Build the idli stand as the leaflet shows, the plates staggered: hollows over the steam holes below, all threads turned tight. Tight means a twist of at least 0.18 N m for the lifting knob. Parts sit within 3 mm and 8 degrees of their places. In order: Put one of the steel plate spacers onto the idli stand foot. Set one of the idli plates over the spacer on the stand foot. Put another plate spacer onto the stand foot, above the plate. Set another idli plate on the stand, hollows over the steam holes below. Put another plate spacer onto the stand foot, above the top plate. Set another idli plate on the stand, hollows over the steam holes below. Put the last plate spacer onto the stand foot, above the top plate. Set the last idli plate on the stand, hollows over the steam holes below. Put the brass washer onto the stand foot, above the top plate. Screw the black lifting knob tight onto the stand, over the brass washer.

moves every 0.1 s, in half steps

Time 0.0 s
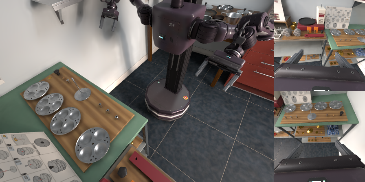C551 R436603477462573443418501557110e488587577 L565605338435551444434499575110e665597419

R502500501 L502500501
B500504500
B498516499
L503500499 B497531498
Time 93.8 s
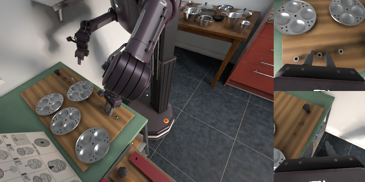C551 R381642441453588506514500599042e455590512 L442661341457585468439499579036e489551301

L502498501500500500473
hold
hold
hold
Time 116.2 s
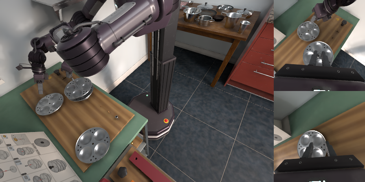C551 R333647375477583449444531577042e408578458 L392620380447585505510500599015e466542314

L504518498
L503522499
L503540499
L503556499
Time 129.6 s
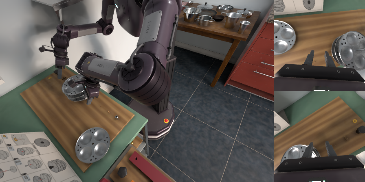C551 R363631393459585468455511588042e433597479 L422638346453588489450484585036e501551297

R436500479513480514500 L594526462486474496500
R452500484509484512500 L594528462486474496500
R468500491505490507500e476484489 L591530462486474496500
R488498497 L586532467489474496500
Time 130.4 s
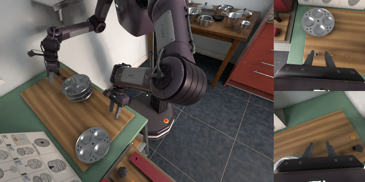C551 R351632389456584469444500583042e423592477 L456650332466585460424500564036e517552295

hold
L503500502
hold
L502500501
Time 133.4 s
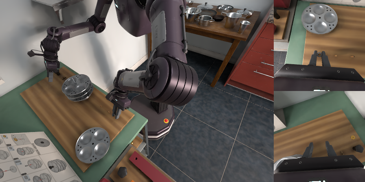C551 R351632389456584469444500583042e423592477 L456656331466585460424500565015e513552295

L450446538500522500500
L429454551500530500500
L422458559500534500500
L424456560500534500500
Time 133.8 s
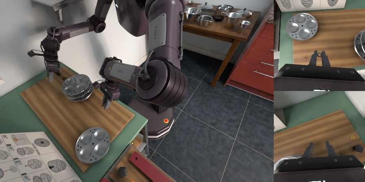C551 R351632389456584469444500583042e423592477 L441643342457585469440500580015e508556297

L424456560500534500500
L425456558500532500500e430504517
L425456558500532500500e427494518
L426456561500534500500
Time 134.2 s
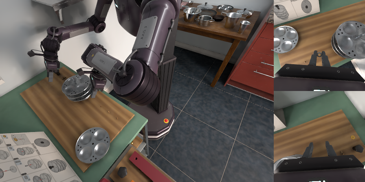C551 R351632389456584469444500583042e423592477 L424634355451585481462500593015e493558302

L426456561500534500500
L427454559499534502500
L427454559501534503500
L428456560502534501500
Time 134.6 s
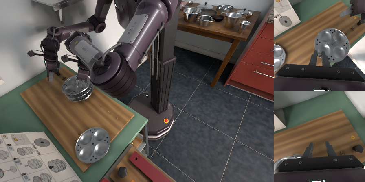C551 R351632389456584469444500583042e423592477 L407624369447585494488500599015e480555307

L430458557500532500500
L439464550500528500500
L458486536502520501500
L480506519502510501500
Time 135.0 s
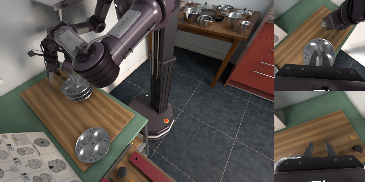C551 R351632389456584469444500583042e424592477 L394618379448585504508500600015e470552313

L497510505
hold
L503500499499500502500
hold
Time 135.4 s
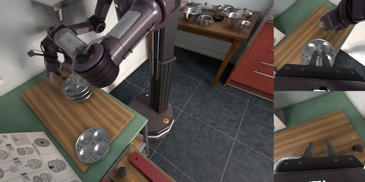C551 R351632389456584469444500583042e424592477 L393619380447585506511499599015e470552313

hold
L503504499
L501510498
L501516498
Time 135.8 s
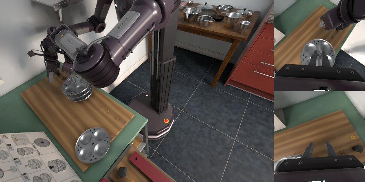C551 R351632389456584469444500583042e424592477 L392621380447585506511500599015e470553313

L503524499
L503542499
L503554499
L503546502
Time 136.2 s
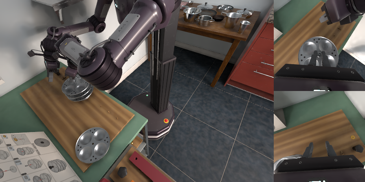C551 R351632389456584469444500583042e424592477 L392630380447585506511500599015e471556314

L503532502500500500521
L503516502
L502504501
hold
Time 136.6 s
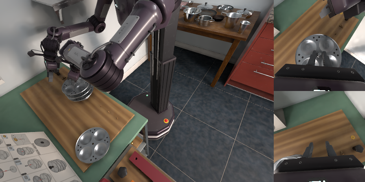C551 R351632389456584469444500583042e424592477 L392634380447585506511500599029e472558315

hold
hold
hold
hold
L504482500
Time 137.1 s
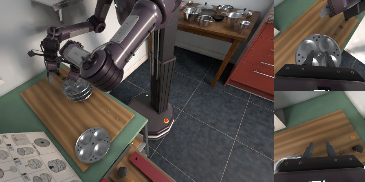C551 R351632389456584469444500583042e424592477 L392634380448585506511500599036e472558315

L509466501
L524450498500498500500
L547440495500496500500
L566440485500490500500
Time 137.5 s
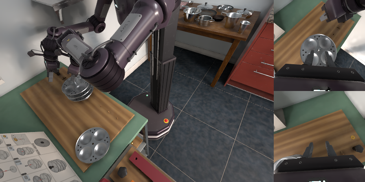C551 R351632389456584469444500583042e424592477 L400623380447585505508500600036e474555312

L575452469501486498500e529474470
L565470443501484498500e546476464
L548490421499480497500
L526516411499480497500
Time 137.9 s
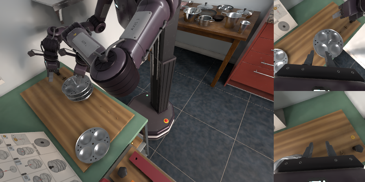C551 R351632389456584469444500583042e424592477 L411617368448585499496499600036e484551303

L504538412499482497500
L486558428501486498500
L474572446500490500500
L470574455500492500500
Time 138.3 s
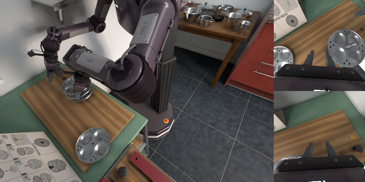C551 R351632389456584469444500583042e424592477 L407632350450586493485499599036e493553300

L472566461500492500500
L478550471
L487532483499498502500
L495514493499498502500
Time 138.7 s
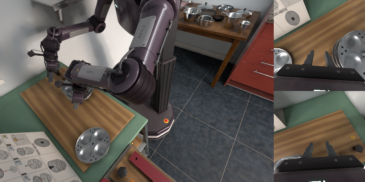C551 R351632389456584469444500583042e424592477 L403642344450586491481500598036e493557301

hold
hold
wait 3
L501498503
hold
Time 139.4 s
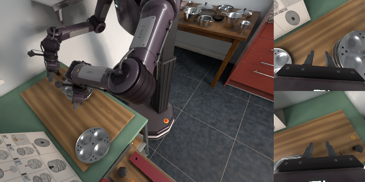C551 R351632389456584469444500583042e424592477 L402642344450586491481499598036e492557302

hold
hold
B500503504
B498511517
B495522534
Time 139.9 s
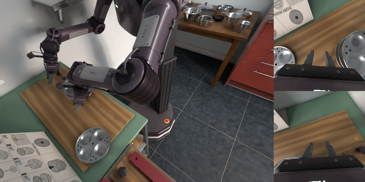C551 R353632382457584467441501581042e424592473 L406642339450586488477500597036e496557300

B493531549
B492537559
B491540563
B491540561
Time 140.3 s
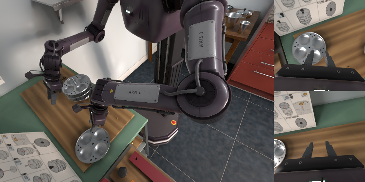C551 R377632340463584461427500568042e427592446 L437642308453586480460499592036e529557288

B492535555
B494526543
B497516527
B499506510
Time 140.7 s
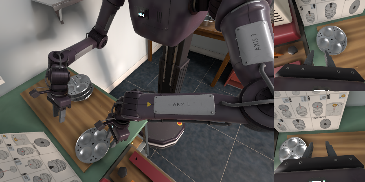C551 R395631318468584457420500560042e433592426 L458642293455586475450499587036e555557282

hold
hold
hold
R509496498
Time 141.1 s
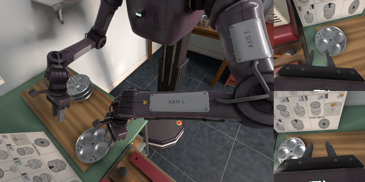C551 R393632320468584457420501560042e433592426 L456642294456586475450500587036e555557283

hold
hold
hold
hold
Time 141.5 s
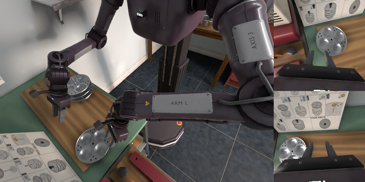C551 R394632319468584457420500560042e433592426 L457642294455586475450499587036e555557282

hold
R509506495499496496500 L500500500501496502506
R521516484498490491500 L497502500503490503500
R533528471497484487500 L494506500505482506500
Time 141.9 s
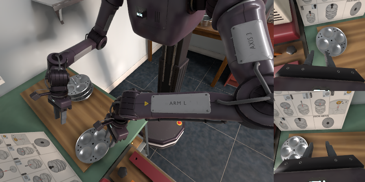C551 R396635316474585454417505556042e434592425 L456642294455586474445497584036e555558283

R542538463496478483500 L492510499507476508500
R548544461494476478500 L489510496507472508500
R551546458494474478500 L489510496508472509500
R551544458493474480500 L489512496509470511500
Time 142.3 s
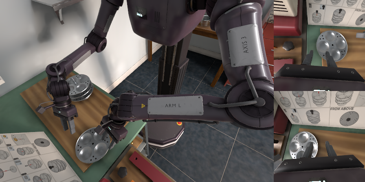C551 R407645306497585448410521538042e435592417 L453645293456585470429488570042e553562285

R545540463494476481500e508490448 L490512498509470511500
R534530473495482486500 L489510496508470509500
R524518482496488490500 L489510499508470509500
R512508495 L489510499508470509500
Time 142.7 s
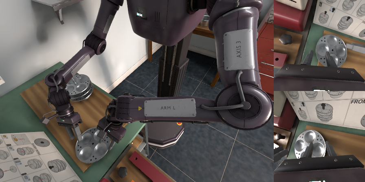C551 R413651300512583446409531527042e436590409 L450648292458584465416478550042e551567287

R504500502 L489512499508470509500
L490510498508472509500
L492508499507474508500
L493506498505480506500
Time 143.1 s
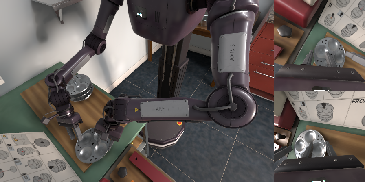C551 R413651301512583446409531527042e436590408 L448651291460583462409471530042e548571290

L494504500502488506500
L498502501
hold
L503498500500500500500
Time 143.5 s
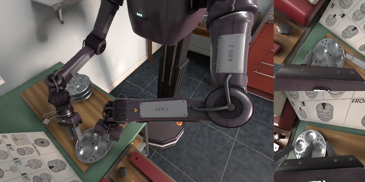C551 R413651301512583446409531527042e436590408 L447651291460583461409469527042e548573291

hold
R501500502 L501500502
R503510503 L501510502
R503520503 L501520502
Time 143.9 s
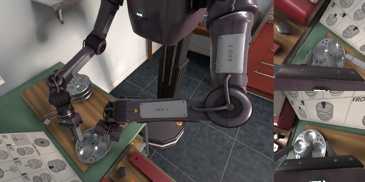C551 R413653301512583446409531526042e436590408 L447653291460583461409469527042e548573291

R501526504 L501526502
R503526503 L501526504
R506520500 L498518504
R508512501 L494510505
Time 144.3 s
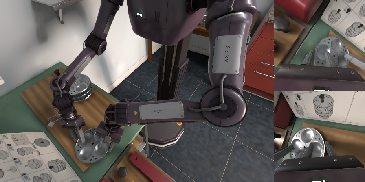C551 R414658301512583446409531526042e437590408 L447658291460583461409469527042e546574292

R511504501 L491504505
R511500501 L491500502
R508498501 L494498502
L495496504500500500500
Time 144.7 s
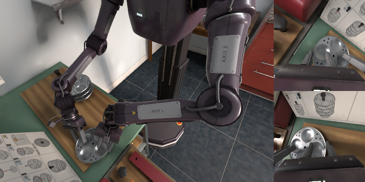C551 R415659300511583446409530527043e437591408 L446659292461583461409470527043e545574293

R507498502500498497500
hold
L497496503
R507494499 L497494503
R506482500 L497482503
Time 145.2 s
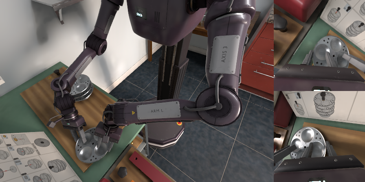C551 R415659300512583446409531527043e437590408 L446659292461583461408470527044e544574293

R505466503 L495466504
R500454521500504500500 L488450516501504502500
R493446541499510498500e502514538 L479442531501510502500
R485444561499516498500e504518553 L469440546500516503500
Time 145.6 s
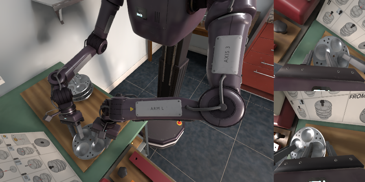C551 R413650305510583446410531531043e437592414 L444650295460584463409470530043e545574293

R479446574499518498500e503514561 L464442556498522501500
R476446579499520498500e502510560 L459442560498522501500
R476446579499520498500e502506557 L459444560501522502500
R478448578500520497500e501504552 L460444561501522502500
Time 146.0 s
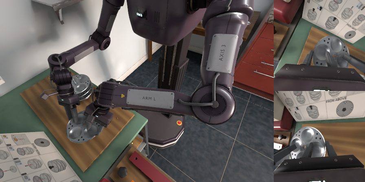C551 R408638322501583444416531544043e438595429 L436638307454584469415470544043e539573294

R478448578500520497500e501500550 L460444561501522502500
R478450581500522500500e498496552 L459446562501524502500
R477454584500522500500e480478568 L456450565500524503500
R476458585500522500500e463458585 L456454568500524503500
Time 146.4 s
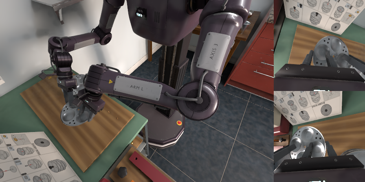C551 R403629338493583445423531556043e437593443 L428629318450583476423470556043e530572297

R476460585499524498500e461444592 L456458571501524502500
R478466588500524497500e481452585 L454464569500526500500
R477472589502524499500e494452582 L454468572500526500500
R478478588500524500500e501446584 L454474575501526502500
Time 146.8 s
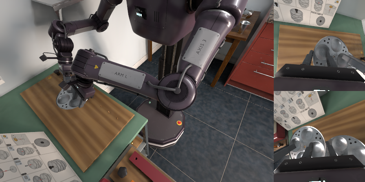C551 R396621360482583448437531571043e433582464 L417620335446583487436470571043e518569302

R478480588499526498500 L454480575501526502500
R480484589499526498500 L453482573501526502500
R478486588500526500500 L451484575501526502500
R480486587500524500500e551496543 L452486576501526502500
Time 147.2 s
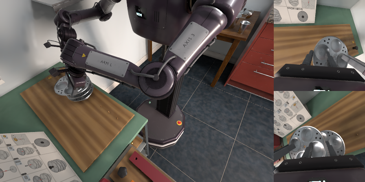C551 R390618380472583453453531582043e440574480 L406617352445583498452470582043e507565310

R480490581500524500500 L455488574500526503500
R486506563500520500500 L465502557500520503500
R493518538500512500500 L479518537501512502500
R499524517 L493524517
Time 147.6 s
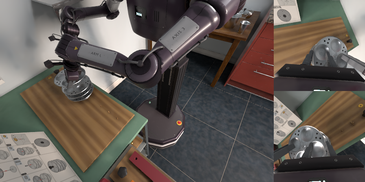C551 R387619393466584457464531588043e451576485 L398617363445583505464470588043e500562317

R503522503 L501522504
R503512497498500501500 L504514502
hold
hold
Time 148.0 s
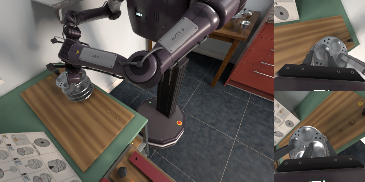C551 R386623395465583457466531589043e454577485 L397621364445583507465470589043e500563318

hold
R506496498
hold
L506500500
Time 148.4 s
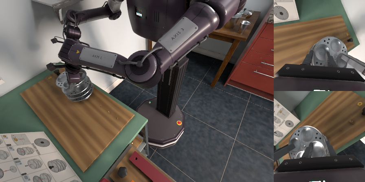C551 R386623395465583457466531589043e454577485 L397621364445583507465470589043e500563318

R506498498
R506502498 L504502502
R506504498 L504504502
R503502497 L504504502
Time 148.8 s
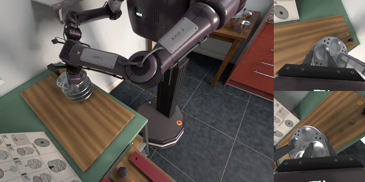C551 R387624395465583457466531589043e454577485 L398622365445583507465470589043e500564318

hold
hold
hold
R506502498502498499500 L504504502503500500500
R503506497 L503512500504500499500
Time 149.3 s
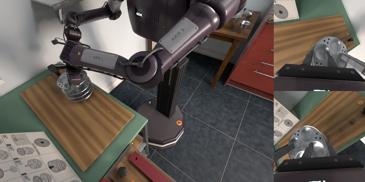C551 R387625395466584458465530589043e454577485 L398623365445583507465469589043e500564318

R503510497504498499500 L503518500507498499500
R503512497506498498500 L504520502507498499500
R503512497504500499500 L506520500507500499500
R503510497503500500500 L506516500
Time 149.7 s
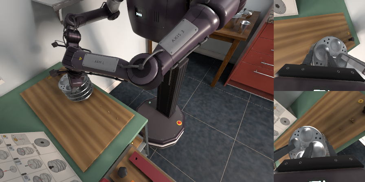C551 R386628395467586461465527590043e451576484 L398628364446583511464466587043e501566318

R504504502 L506508498503498500500
R502498506 L508502493
R499496511 L509500489
R498498513 L509500486
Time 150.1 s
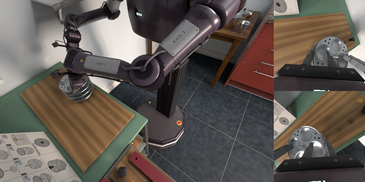C551 R386628396467586461465527590042e452576485 L398629363446583511464465586042e502567317

R498498507 L506500489
hold
hold
hold
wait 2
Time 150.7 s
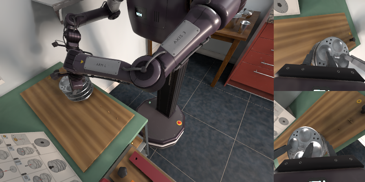C551 R386628397467586461465527590042e452576485 L399629362446583511464465586042e503567317

L504498499
R504498499 L506498498
hold
hold
hold
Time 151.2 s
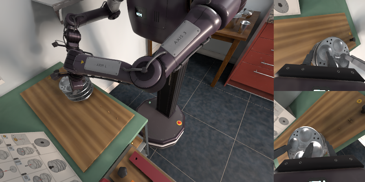C551 R386628396467586461465527590042e452576485 L399629362446583511464465586042e503567316

R501484507 L508482493
R498470513502500499497 L514470483499500498500
R495470515505508503500 L533474458496498498500
R483478517511514506500 L554484437493496498500
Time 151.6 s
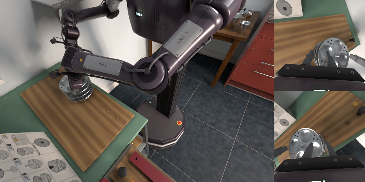C551 R385624398466586462466526590042e450574486 L401625359446584510463466587042e506566312

R456498523510512505500 L569496424489496496500
R427518526505508503500 L572506421488496495500
R416530531504506502500 L572512421488496495500
R413532534504506505500 L572512421488496495500
